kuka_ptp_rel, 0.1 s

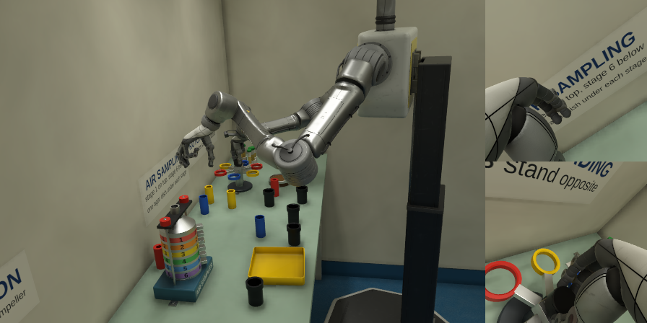R joints 45 7 -53 68 4 -97 103, 695 -50 957, 0 1 -100, 67 -74 -1, 31, tips 15 26 134, 26 73 135, 6 73 135, -11 46 60. L joints 17 53 -15 119 32 -86 49, 600 417 1121, 0 0 -100, -97 -24 0, 72, tips 11 -7 134, 26 -95 135, 7 -95 135, -11 -43 71. Torso joints 927. Base. Camera -153 1537 1589, 43 -84 -33, -90 -44 -8

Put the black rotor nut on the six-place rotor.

R: PTP_REL {A1 3.52, A2 -2.80, A3 0.72, A4 -7.79, A5 4.12, A6 -2.46, A7 9.38}
R: GRIP(15.6)
R: SET_thumb({thumb_x 0.0, thumb_y -1.2, thumb_z 1.0})
L: PTP_REL {A1 0.06, A2 -0.02, A3 -0.05, A4 -0.04, A5 -0.01, A6 -0.03, A7 0.00}
L: GRIP(72.2)
